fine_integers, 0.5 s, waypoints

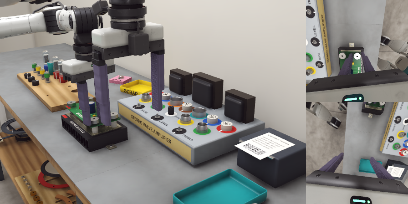R 524 -202 1016, 0 0 -100, 91 42 0, 108. L 440 35 906, 0 0 -100, -83 -56 0, 35. Camera 467 -850 1288, 14 92 -36, 99 -16 -3
52410,-20239,101644,-16902,-26471,76,10755,44042,3514,90629,27751,-14703,24,3466

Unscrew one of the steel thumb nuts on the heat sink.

52415,-20247,101634,-16895,-26475,79,10755,44037,3513,90618,26881,-16199,54,0
